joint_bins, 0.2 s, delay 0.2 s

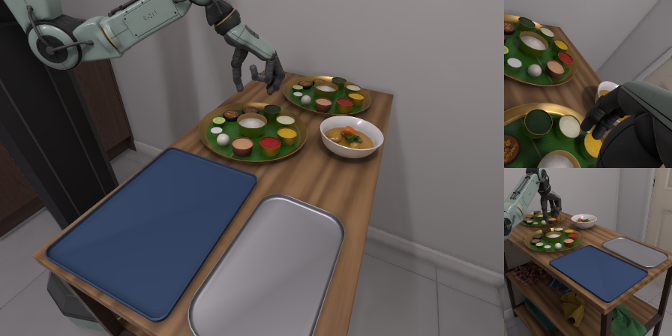R joints -46 6 110 -3 -79 5, 443 385 144, 0 0 -100, 76 65 0, 62, tips 19 16 148, 31 97 150, 8 97 150, -14 49 80. Torso joints 802. Base. Camera 874 -172 456, -46 60 -65, 77 63 4

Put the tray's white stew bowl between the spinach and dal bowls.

done
